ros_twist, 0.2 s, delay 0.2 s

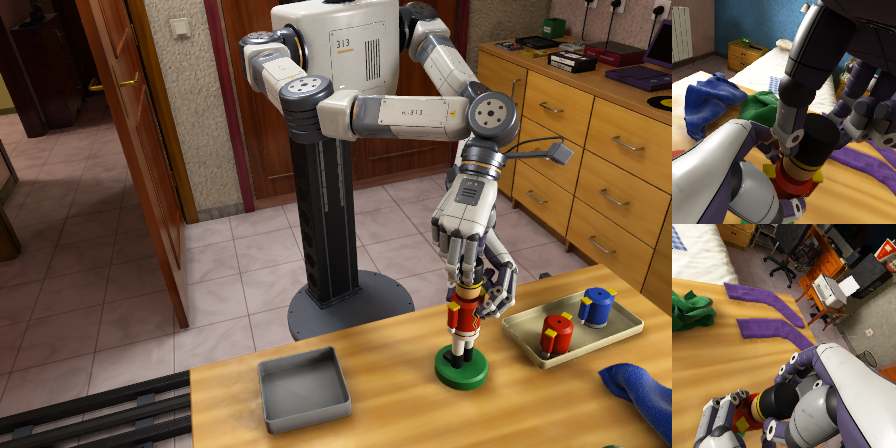R 741 -216 226, 0 0 -100, 43 -90 0, 37, tips 15 21 124, 24 72 126, 6 72 125, -10 40 66, -21 39 59. L 741 -209 153, 20 -76 -62, -97 -25 0, 41, tips 16 -17 124, 25 -73 125, 7 -73 125, -10 -43 56, -22 -42 51. Base. Camera 1171 -679 697, -74 41 -53, 52 85 -7

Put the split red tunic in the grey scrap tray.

right_twist: {linear: {x: -0.001, y: 0.000, z: -0.002}, angular: {x: -0.01, y: -0.02, z: 1.83}}
right_gripper: {position: 0.019}
right_thumb: {thumb_x: 0.005, thumb_y: 0.009, thumb_z: -0.001}
right_index: {index_x: 0.000, index_y: -0.010, index_z: 0.000}
right_middle: {middle_x: 0.000, middle_y: -0.004, middle_z: -0.001}
right_ring: {ring_x: 0.000, ring_y: -0.004, ring_z: -0.014}
right_little: {little_x: 0.005, little_y: 0.001, little_z: -0.011}
left_twist: {linear: {x: 0.000, y: 0.000, z: 0.000}, angular: {x: 0.00, y: 0.00, z: 0.00}}
left_gripper: {position: 0.026}
left_thumb: {thumb_x: 0.000, thumb_y: 0.000, thumb_z: 0.000}
left_index: {index_x: 0.000, index_y: 0.000, index_z: 0.000}
left_middle: {middle_x: 0.000, middle_y: 0.000, middle_z: 0.000}
left_ring: {ring_x: 0.000, ring_y: 0.000, ring_z: 0.000}
left_little: {little_x: 0.000, little_y: 0.000, little_z: 0.000}
cmd_vel: {linear: {x: 0.000, y: 0.000}, angular: {z: 0.00}}
